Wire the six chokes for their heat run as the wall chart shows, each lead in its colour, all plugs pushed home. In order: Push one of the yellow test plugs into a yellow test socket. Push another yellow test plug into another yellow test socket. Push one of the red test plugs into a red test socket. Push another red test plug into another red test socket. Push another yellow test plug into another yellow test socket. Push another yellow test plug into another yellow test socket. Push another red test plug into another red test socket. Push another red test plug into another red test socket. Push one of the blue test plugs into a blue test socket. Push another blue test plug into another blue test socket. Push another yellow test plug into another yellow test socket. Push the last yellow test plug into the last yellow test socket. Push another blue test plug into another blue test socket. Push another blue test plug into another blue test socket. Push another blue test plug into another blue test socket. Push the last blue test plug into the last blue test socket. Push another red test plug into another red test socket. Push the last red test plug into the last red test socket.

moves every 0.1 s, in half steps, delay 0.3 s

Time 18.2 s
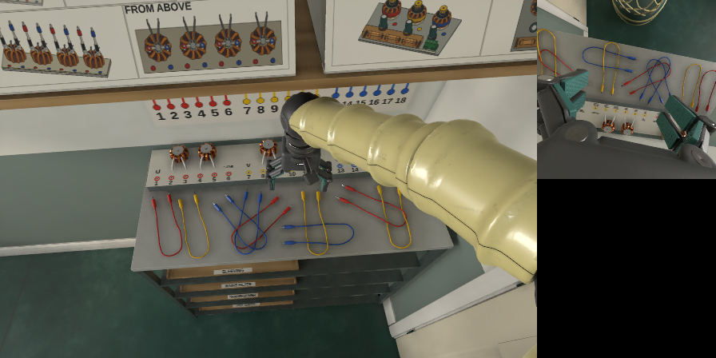C557 R512668359500600500400500504112e555551263

hold
R499500492e511498499
R500500477e531494496
R502500453e535486479
R504500427e524478453
R503498408e524476437
R503500400e552478447
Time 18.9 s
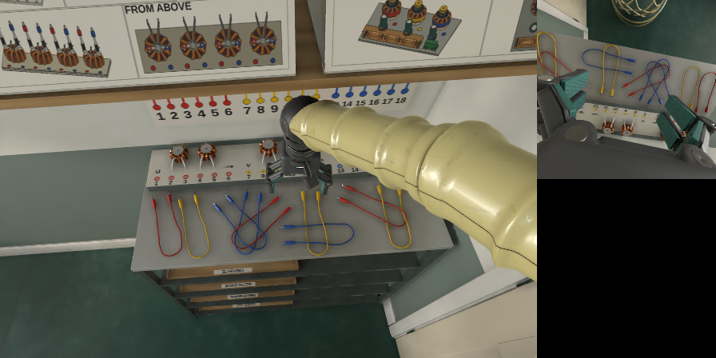C557 R512668355500600500400500504112e558550263

R505502407e577484467
R508500419e583492482
R504500437e569498491
R498500458e545500498
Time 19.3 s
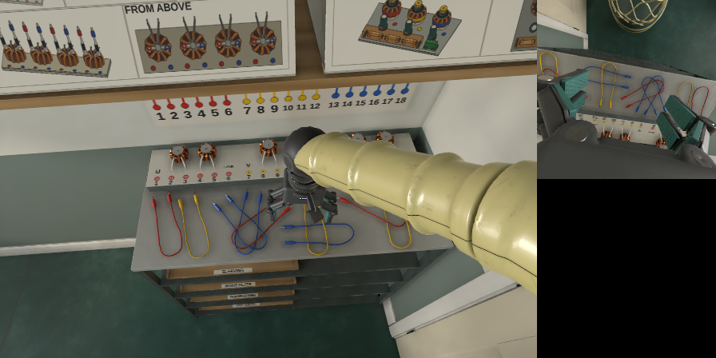C557 R513668335500600500400500504112e566545251

R497500478e523502503
hold
hold
hold
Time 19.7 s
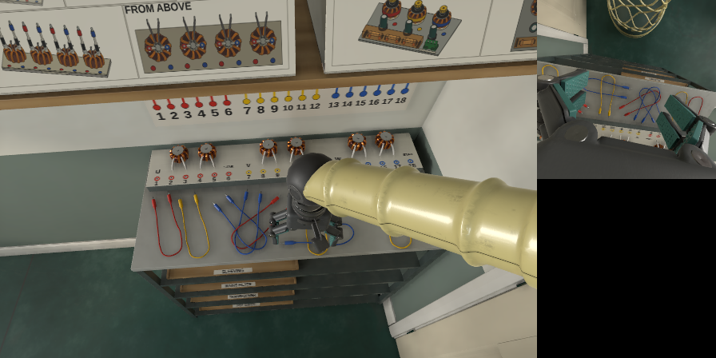C557 R514668324499600501400499504112e580544248

hold
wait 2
B500500504
B500500510
B500500516
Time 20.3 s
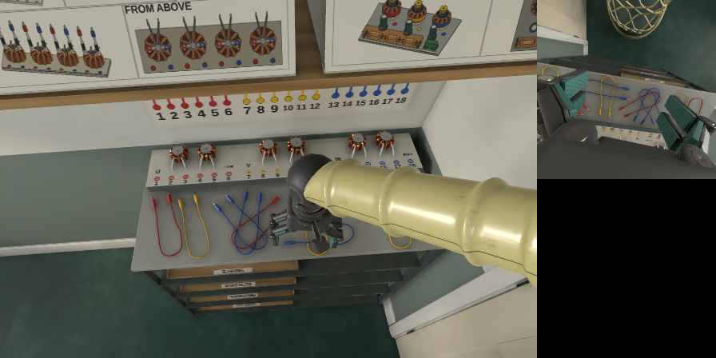C557 R514668323500600500400500504112e581544248

B500500522
R497500500 B500500528
B500500535
B500500541
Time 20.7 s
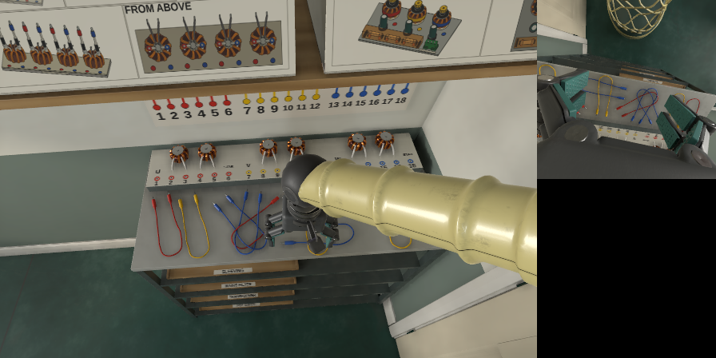C557 R511668323499600500400499502112e580544250

B500500546
B500500551
R498500499 B500500557
B500500562
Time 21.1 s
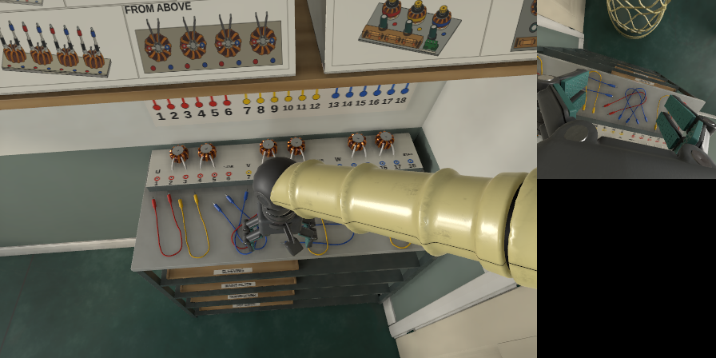C557 R498668322499600500400499491112e574544256

B500500565
B500500569
B500500573
B500500577
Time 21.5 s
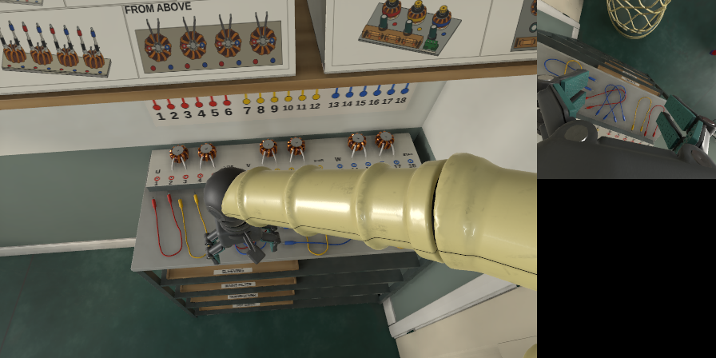C557 R481668317499600500403499477112e564544264

R498500499 B500500579
B500500582
B500500583
B500500584
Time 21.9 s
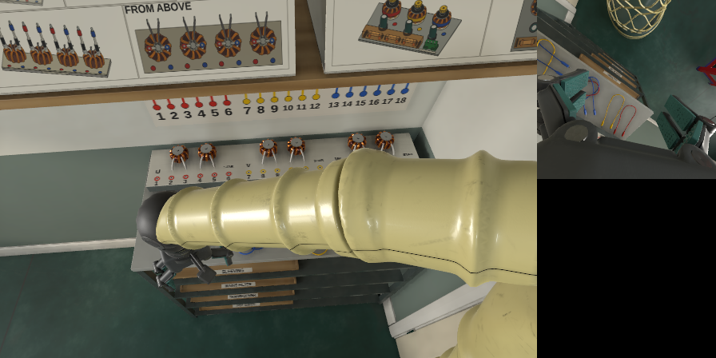C557 R454668304500600500411499455112e549544272

B500500586
B500500586
B500500586
B500500586
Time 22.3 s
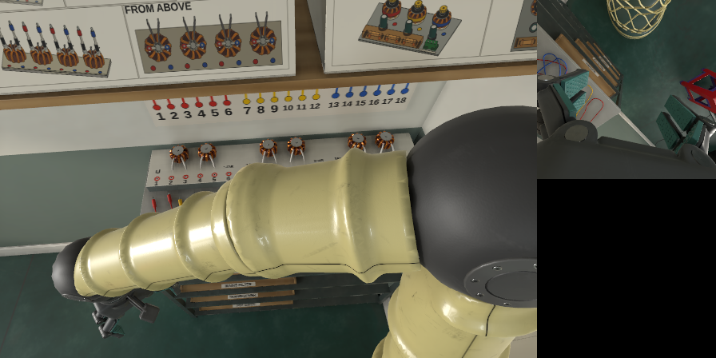C557 R430668284500600499425500434112e530544277

B500500584
B500500582
B500500580
B500500579
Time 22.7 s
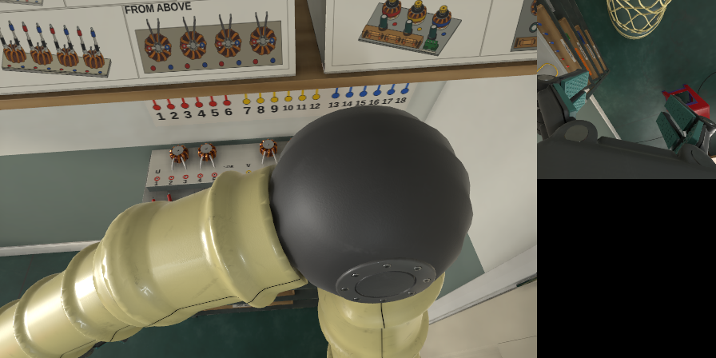C557 R411668258500600499444500417112e510544276

B500500575
B500500572
B500500568
B500500564
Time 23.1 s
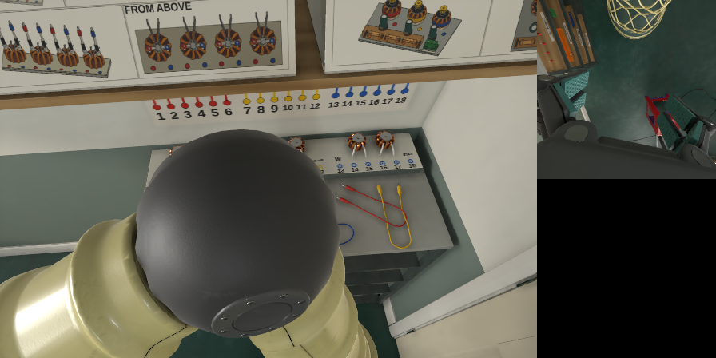C557 R400668230500600500466500406112e492544272

B500500559
B500500555
B500500550
B500500544
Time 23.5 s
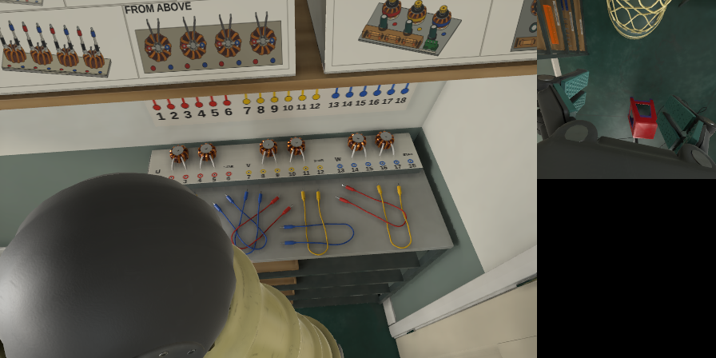C557 R397668208500600500484500401112e477544264

B500500538
R500498503 B500500532
B500500526
B500500520
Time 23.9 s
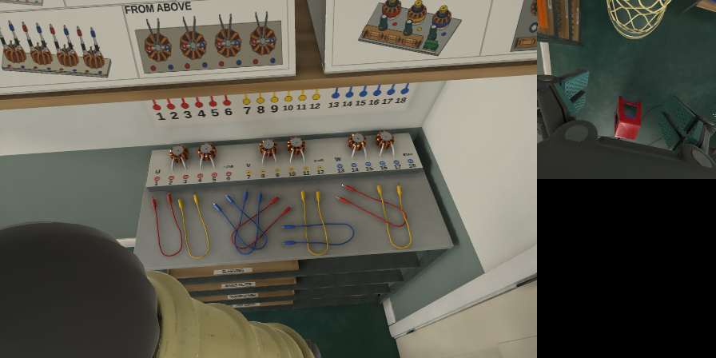C557 R397668188500600500500500400112e468544257

B500500514
R500500500 B500500508
B502500502
B509500500
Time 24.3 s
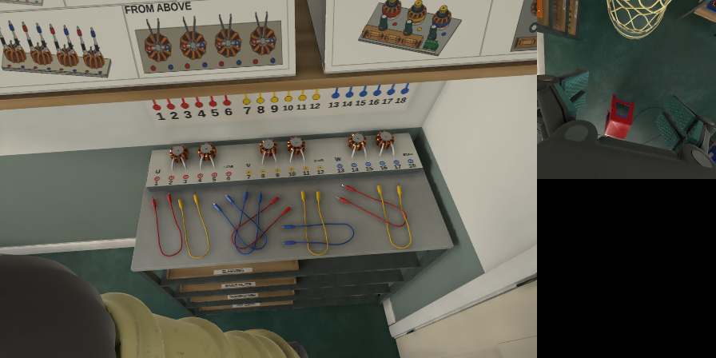C557 R399668176500600500510500400112e464544253

B520500499
B530500499
B539500499
B548500500
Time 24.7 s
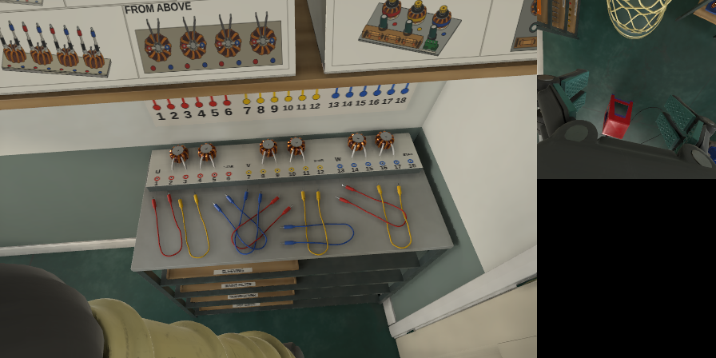C557 R398668174500600499511499401112e461544252

B555500500
B560500500
B565500500
R500500500 B568500500
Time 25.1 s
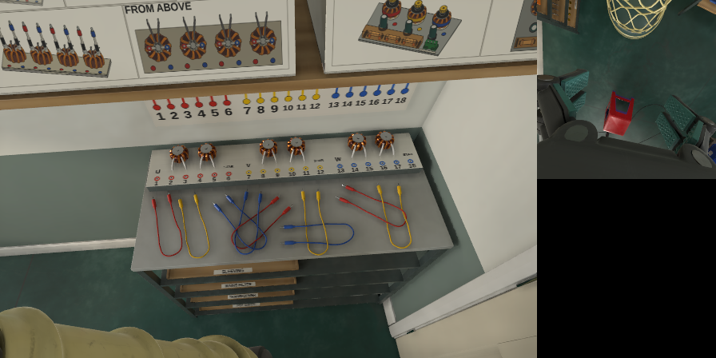C557 R384668173500600499511499401112e445544250

B569500499
B568500499
B566500500
B561500500
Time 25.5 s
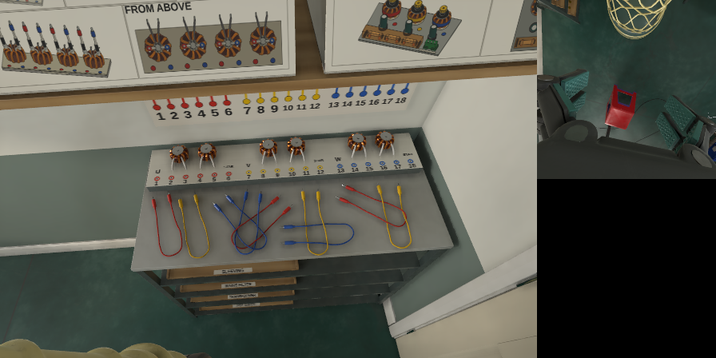C557 R354668170500600499511499401112e418544248

B555500500
B548500500
B540500500
B530500500
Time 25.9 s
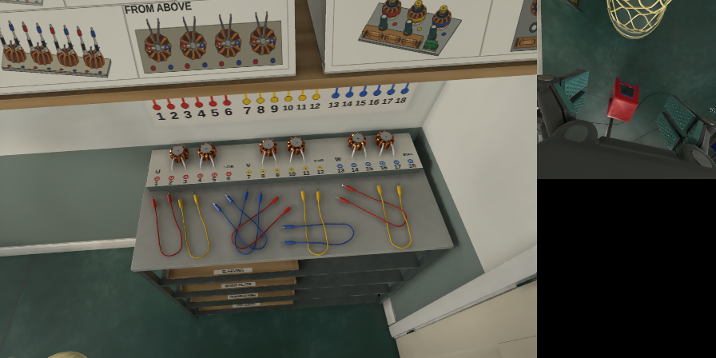C557 R326668167500600499511499401112e390544245

B520500500
B509500500
B502500498
B500500493
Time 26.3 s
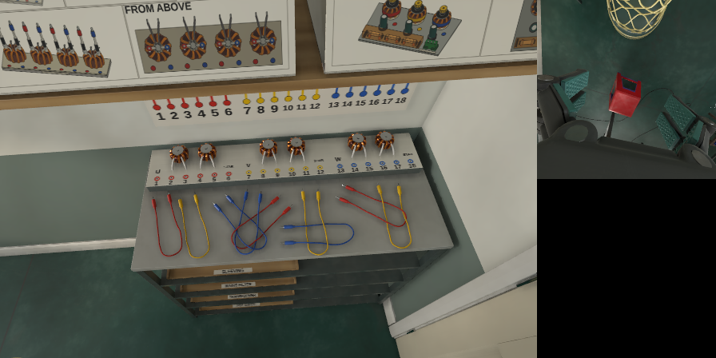C557 R308668165501600500511499401112e373544243

B500500487
B499500481
B499500475
R503498502 B499500469
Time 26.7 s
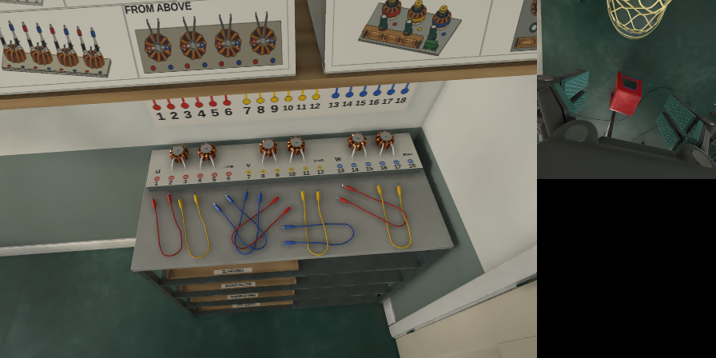C557 R306668166500600499510499401112e371544243

B500500464
B500500458
B500500453
B500500448
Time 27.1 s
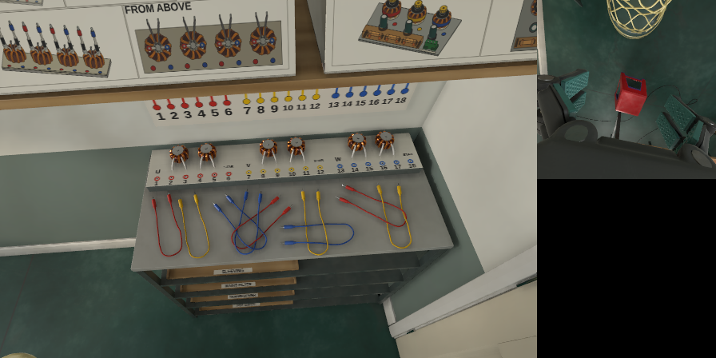C557 R305668175500600500503500400112e375544247

B500500443
B500500439
B500500435
R500500500 B500500431
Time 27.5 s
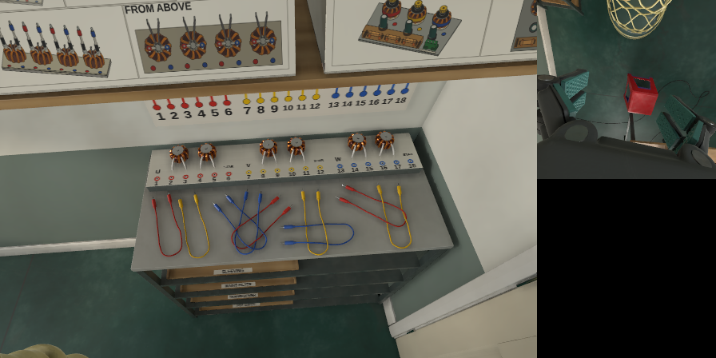C557 R304668192500600499489499401112e383544254

B500500428
B500500424
B500500421
R502500501 B500500420
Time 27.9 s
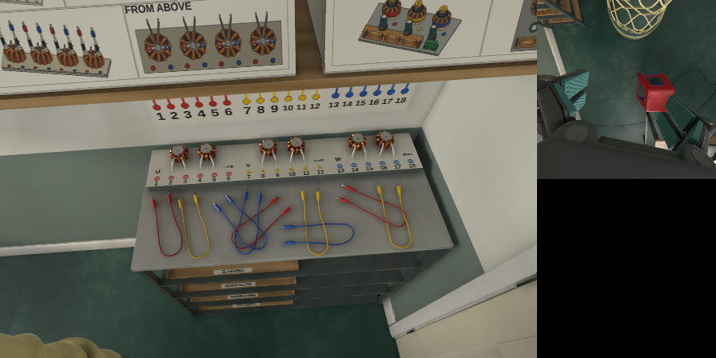C557 R306668216500600499470499405112e396544261

B500500418
R500500500500502500500 B500500415
B500500414
B500500414
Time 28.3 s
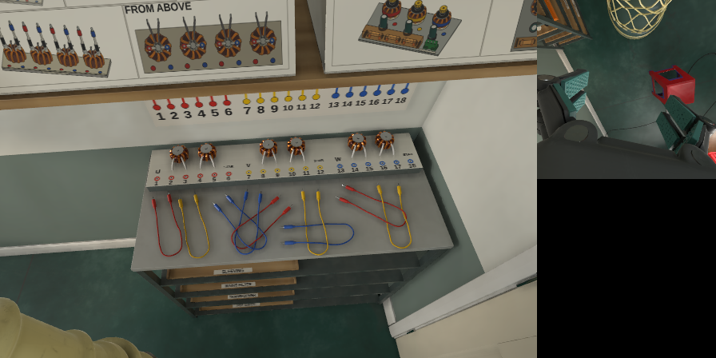C557 R314668240500600499451499413112e414544267

B500500414
B500500414
B500500414
B500500415
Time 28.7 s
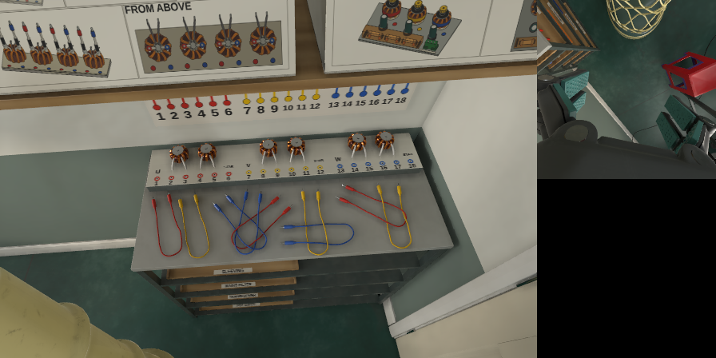C557 R331668267500600499430499428112e434544268

B500500416
B500500418
B500500420
B500500423
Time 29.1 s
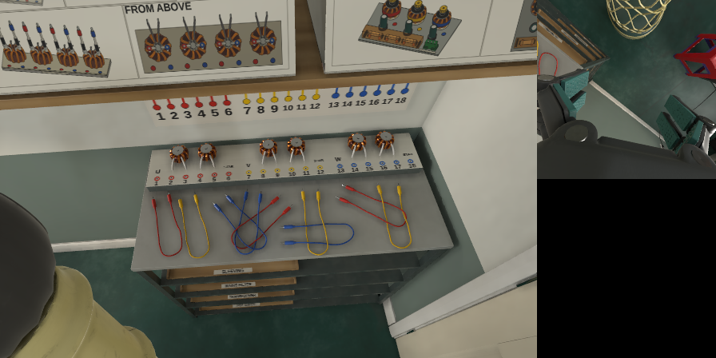C557 R357668292500600499413499452112e453544263

B500500426
B500500429
R498498499 B500500433
B500500437
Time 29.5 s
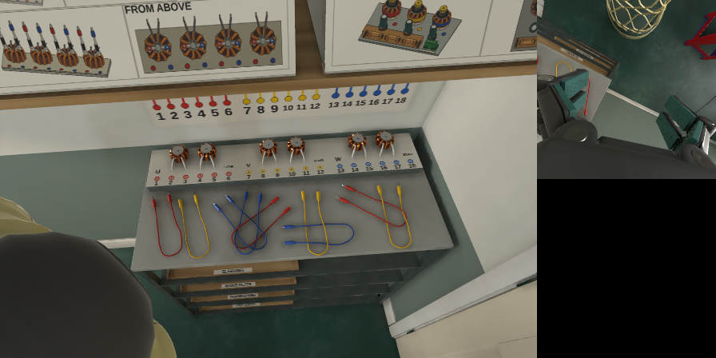C557 R380668305499600499404499471112e470544255

R498500499 B500500441
B500500445
B500500450
B500500456
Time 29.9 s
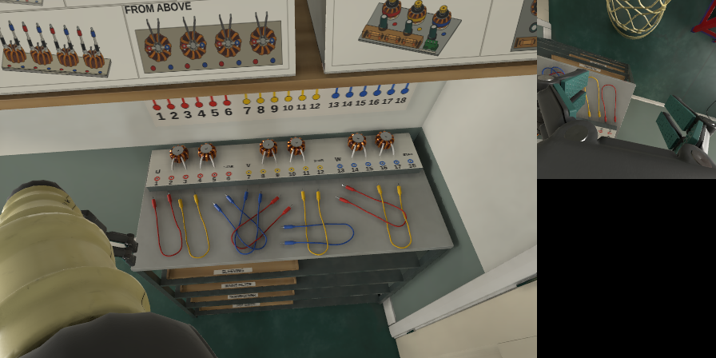C557 R405668312499600500400499492112e483544245

B500500461
R497500500 B500500466
B500500472
B500500478
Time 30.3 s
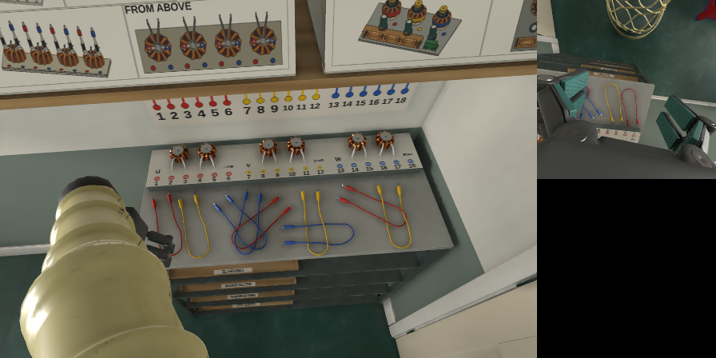C557 R427668314499600500400499509112e490544236

B500500484
R497500500500498500500 B500500489
hold
hold
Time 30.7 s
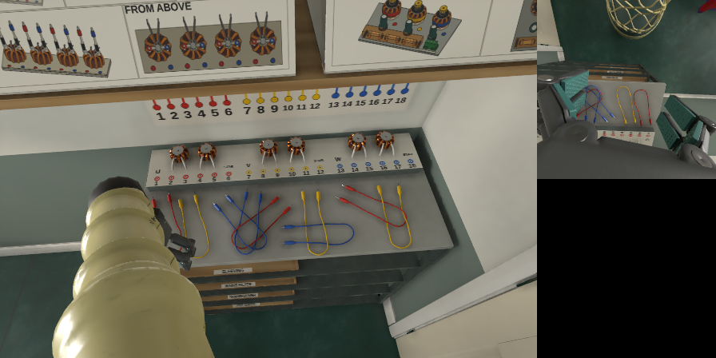C557 R437668313499600500402499518112e494544230

hold
hold
R496500502500498503500
R489502504501498506500
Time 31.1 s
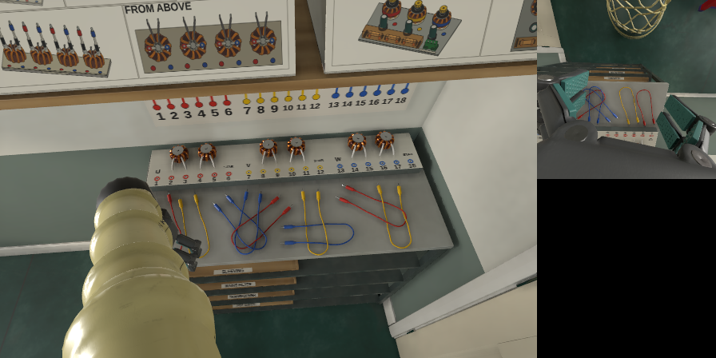C557 R440668313499600500402499519112e495544229

R481506505501496508500e503502510
R471508508501492511500e502504514
R463508511503490515500e509508520
R458508515504490518500e516510525
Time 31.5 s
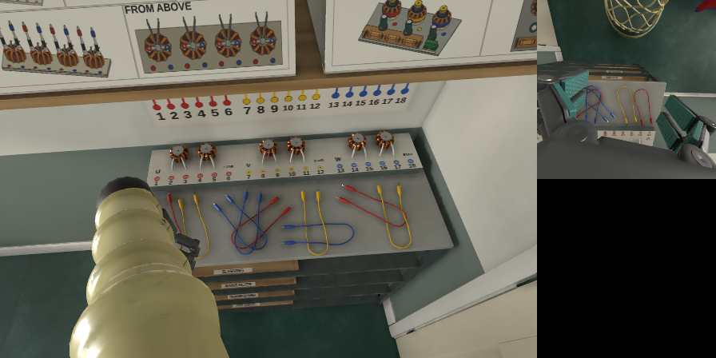C557 R438668314496600500402496518112e496544230

R452508518505488522500e519510530
R444506522507486526500e523512536
R437504524508486529500e523516539
R434502529509488530500e527520544
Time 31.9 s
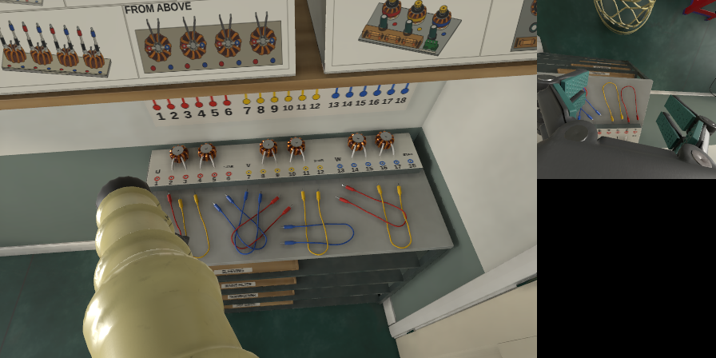C557 R431670316487599501402487511112e497546234

R430500534512488533500e530524546
R429496538516488535500e533526549
R429492541518490535500e535528553
R433486546521494535500e538532555
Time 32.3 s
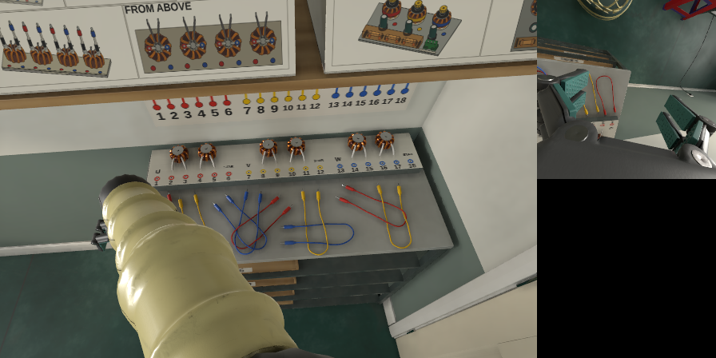C557 R416671322464593504407464499112e501549243

R437484554524496534500e541536558
R444484561527500534500e541542561
R452484567526504531500e543546562
R463484570527510527500e544550563
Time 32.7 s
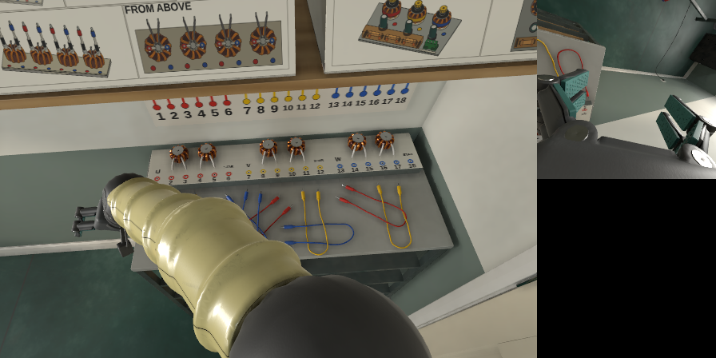C557 R402669329445583511417446489112e506555254

R475486574528514522500e546554562
R486492578526518518500
R501498582524520511500e546564562
R510502581525522504500e540564559
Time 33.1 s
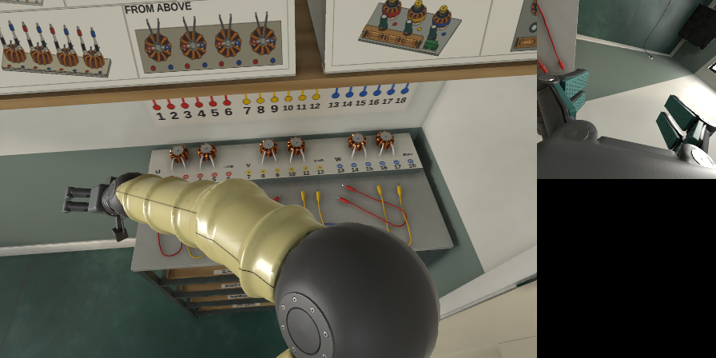C557 R391665345428563529431431478112e513563266

R515506578524524499500e537566557
R523512577519526492500e535568556
R533522572514526486500e533570554
R542534563509526479500e530572552
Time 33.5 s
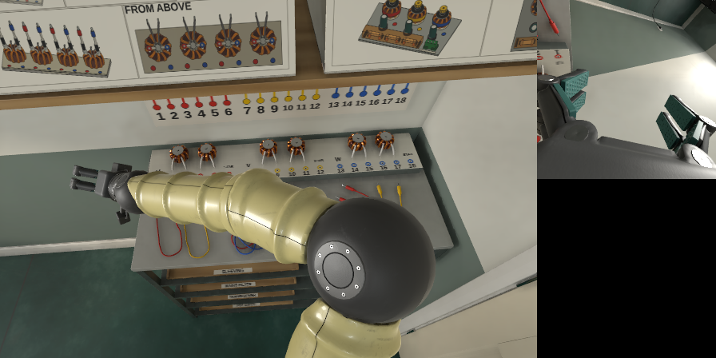C557 R391665363430552550432431476112e521575279

R549542551504524475500e530572549
R553552539498520470500e528572545
R553556529492516468500e523570541
R552560518486512466500e517566536
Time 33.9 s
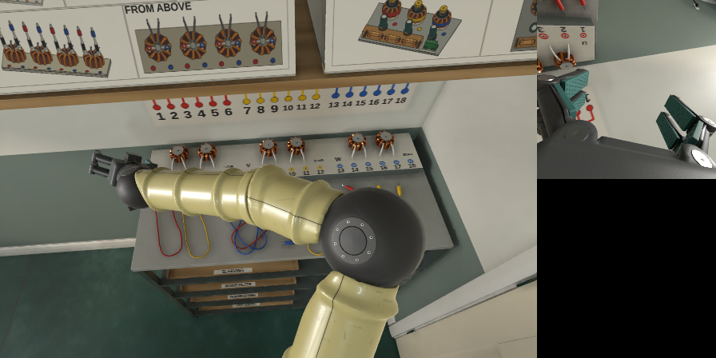C557 R399671378447554566420442484112e526589290

R549558506482508465500e515560532
R547550502479502465500e512556530
R543540501478498467500e509550525
R540534498475496470500e507544521
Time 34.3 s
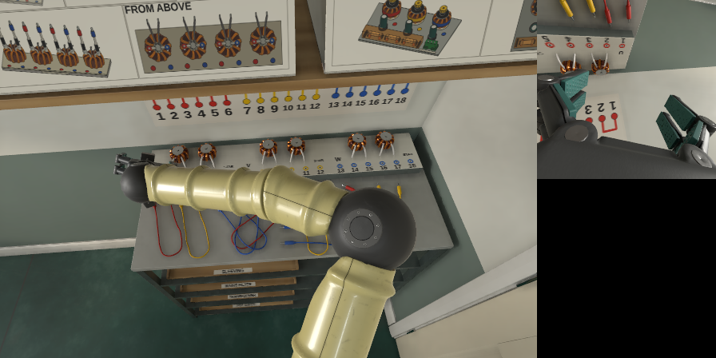C557 R410683383469569566408462496112e531603298

R537532491473492473500e505542519
R534528486473488476500e505538517
R529526482472486478500e503538515
R526524480472486480500e503538515
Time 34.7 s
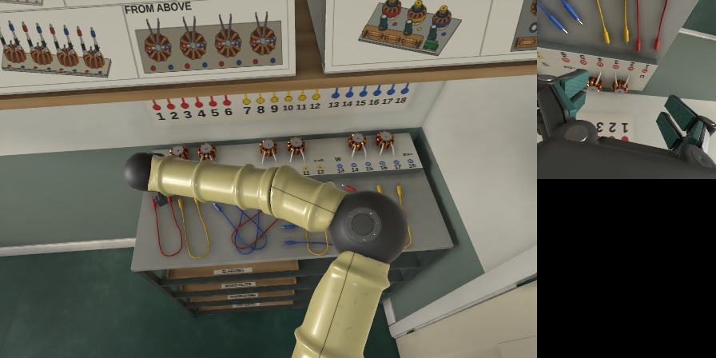C557 R420692383485584552401484499112e534615304

R523520477471484485500e502536514
R520516475471484488500e503532512
R517512475475484490500e501530511
R515510478476484491500e500526510
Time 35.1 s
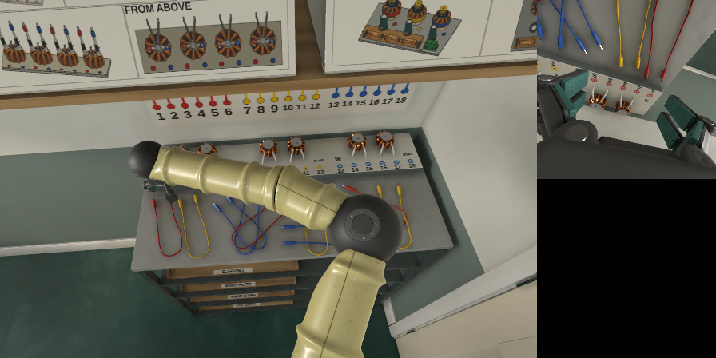C557 R426697379495594533401498490112e535623307

R512510479478484493500e501526508
R510506480481484495500e499520507
R508504483482488496500e501518506
R507502485486490499500
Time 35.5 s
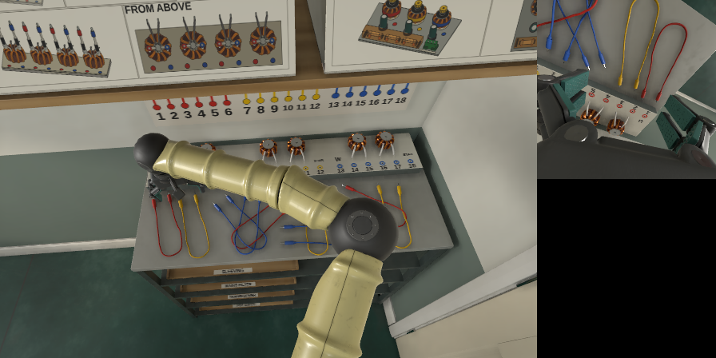C557 R430700374498599515403502477112e536630310

R504502488488492499500
R503502492491494498500
R501500496
hold
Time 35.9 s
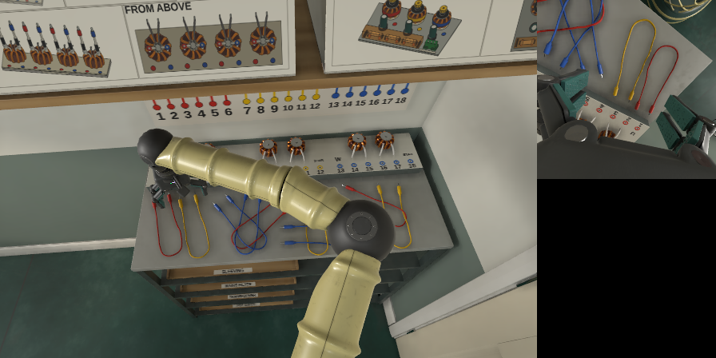C557 R432701371500600503405501468112e536634311

hold
hold
R500516510500500500460
R498536522500500500460
R496568540500500500460
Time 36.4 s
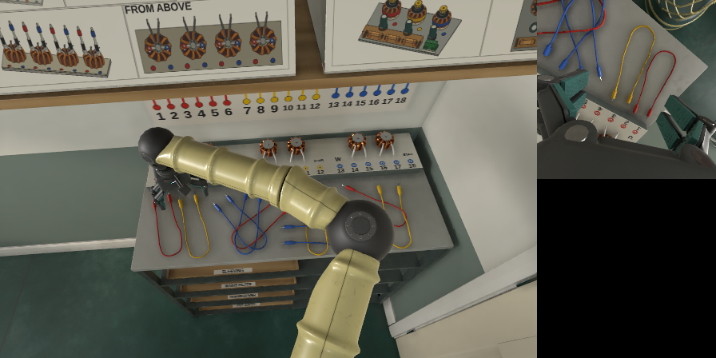C557 R432701370500600500406500466112e536634311

R496590553500500500460
R496598553500500500479
R498590542
R497566523
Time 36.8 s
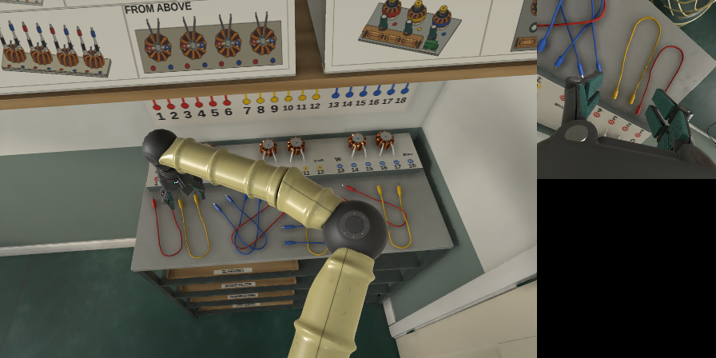C557 R432707373500600500406500466081e534639313

R498540509
R499518502502498501500
hold
R500500500502500501500
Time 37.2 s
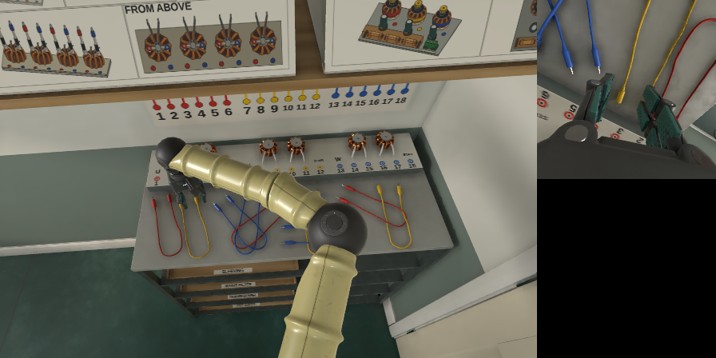C557 R431728383501600499406500466050e529649318

hold
R500500500500500500480
R503512502500504500500
R505522507500508500500
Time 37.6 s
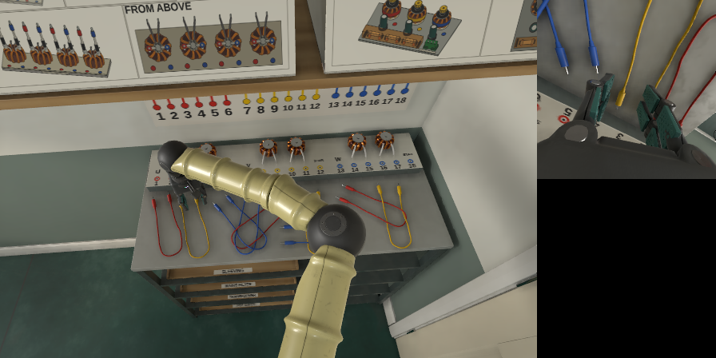C557 R431730384500600500406500466050e529651318

R505524507
R503518502
R500510500
hold
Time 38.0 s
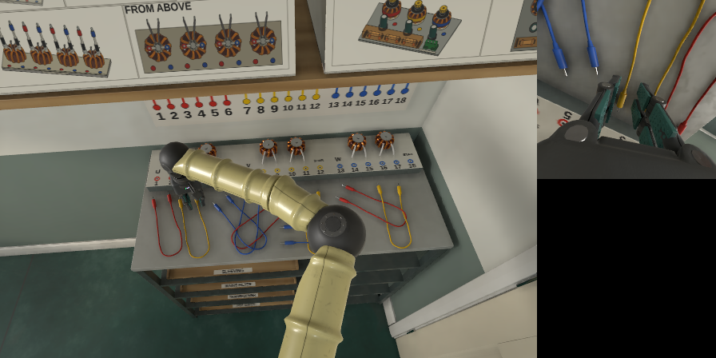C557 R432732384500600500405500468030e529652318

hold
hold
R500500500
R500504500
R500506500
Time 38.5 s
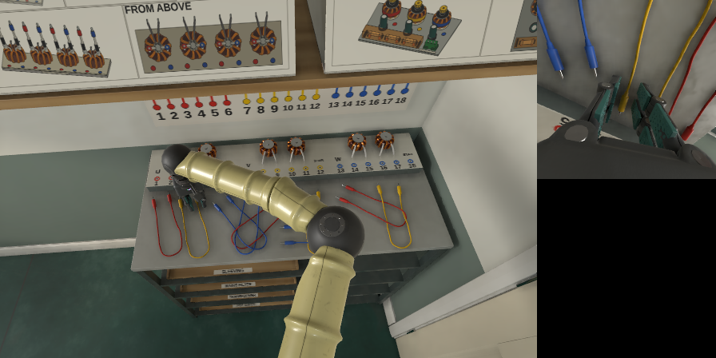C557 R432735385500600500405500469030e529653318

R500508500
R500506500
R498506499
R500500500
hold
